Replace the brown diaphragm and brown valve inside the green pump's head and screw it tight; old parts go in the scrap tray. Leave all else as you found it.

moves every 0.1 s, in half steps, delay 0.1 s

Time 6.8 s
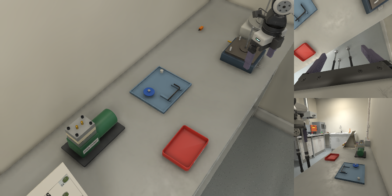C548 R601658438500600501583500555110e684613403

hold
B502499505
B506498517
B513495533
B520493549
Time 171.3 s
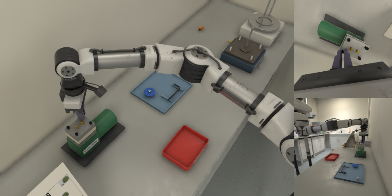C548 R449680391500600500499500400008e538632404

R500502500500500500507
hold
hold
R498500501500508500500
R500498500500550500500e503494500
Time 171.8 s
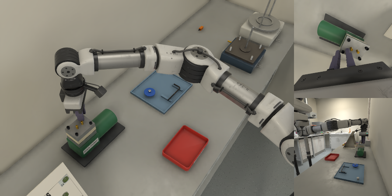C548 R449680391500600500499500400015e538632404

R500498500500596500500
R500500500501622502500e501492502
R500500500501628502500
R500500500502630499500e504492499
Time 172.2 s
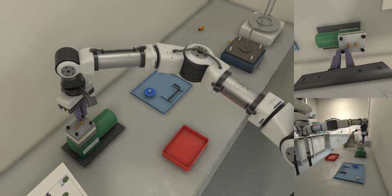C548 R449680392499600500439500421015e538631405

R500500500500630500500
R500500500500628500500e496492498
R500500500502628499500
R500500500502628499500e500492497
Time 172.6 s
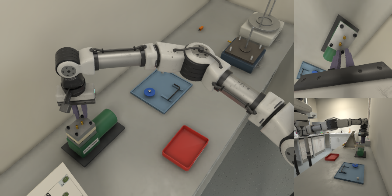C548 R449680392500600500400500498015e538630405

R500500500500628500500
R500500500501630502500e504490502
R500500500502630499500
R500500500502628499500e500490497
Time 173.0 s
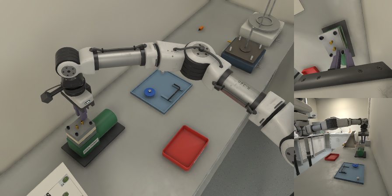C548 R449680392499600500436499577015e538629404

R500500500500628500500
R500500500501628502500e503490500
R500500500500630500500
R500500500500630500500e502488499
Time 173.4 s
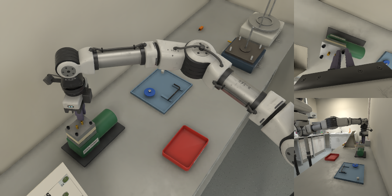C548 R449680392500600500519500598015e538628404

R500500500500628500500
R500498500502628499500
R500500500502628499500e499490496
R500500500501628502500
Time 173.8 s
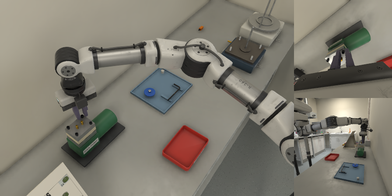C548 R449680391500600500589500546015e538626404

R500500500501628502500
R501500502500630500500e502490499
R500500500500630500500
R500498500502628499500e501484494
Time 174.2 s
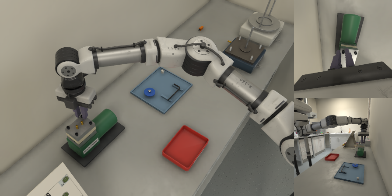C548 R449680392500600500592500460015e538624404

R500500500502620499500
R498500501500580500500
hold
R500500500500506500500
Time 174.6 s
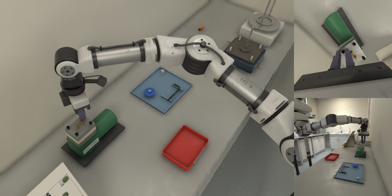C548 R449680392500600500546500411015e538622403

hold
hold
R501500502500500500485
hold
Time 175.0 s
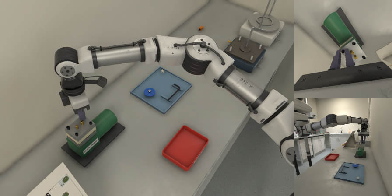C548 R449680391500600500545500411015e538622403

R500500500
hold
hold
hold
R498500501501472502500
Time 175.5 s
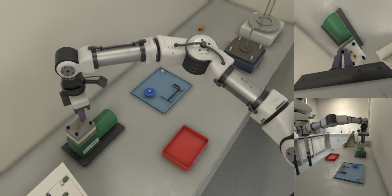C548 R449680391500600500545500411009e538622403

R498500501501426502500e501502502
R498500501498388501500
R498500501498372501500e497508503
R498500501498370501500
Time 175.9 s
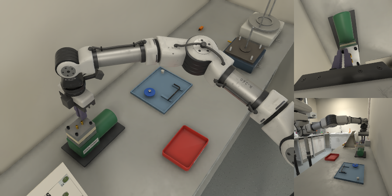C548 R449680391500600500584500446009e538623403

R498500501500370500500e498508501
R498500501500370500500
R498500501500370500500e497506500
R498500501498370501500
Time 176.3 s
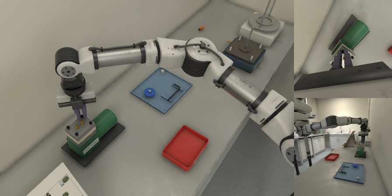C548 R449680391500600500595500532009e538625404

R498500501498370501500e500508503
R498500501500370500500
R498500501500370500500e497508500
R498500501500370500500
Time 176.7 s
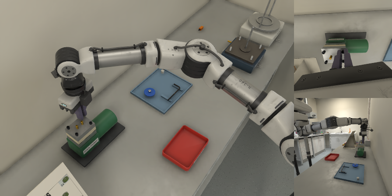C548 R449680391500600500534500594009e538627404

R498500501500370500500e497506500
R498500501497370500500
R498500501497370500500e499500498
R497502500498370501500
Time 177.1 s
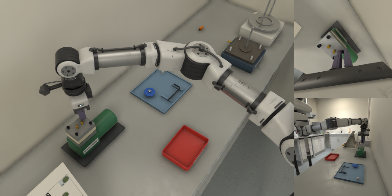C548 R449680391500600500448500585009e538629404

R498502501501372502500
R498502501500372500500e500506500
R498502501500370500500
R497500500498370501500e497504500
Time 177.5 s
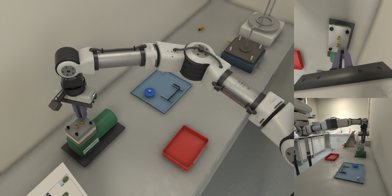C548 R449680391500600500401500514009e538630404

R497500500498370501500
R498498501498370501500e501502502
R498498501498370501500
R498496501498372501500e497500500
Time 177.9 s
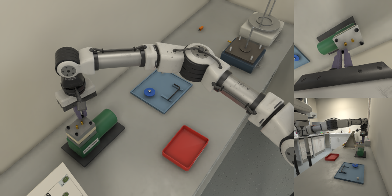C548 R449680392500600500428500431009e538631405

R500498500500372500500
R500498500500398500500
R499500498500444500500
hold
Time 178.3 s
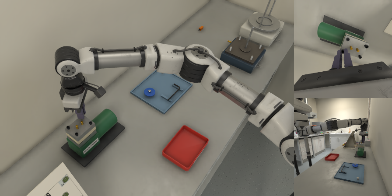C548 R449679392500600500496500400009e538632405

hold
hold
R500500500500500500510
R500500500500500500506
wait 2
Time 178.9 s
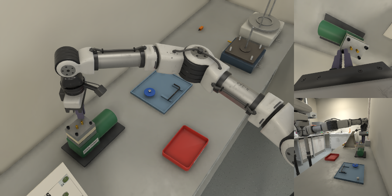C548 R449679391500600500499500400009e538632404

hold
hold
R500498500500526500500e499490498
R500494500500572500500
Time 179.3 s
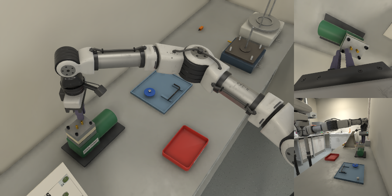C548 R449679391500600500499500400015e538632404

R501492502500610500500e503488500
R502492499500624500500e503490500
R502492499502626499500e504490499
R503492497502626499500e506492501
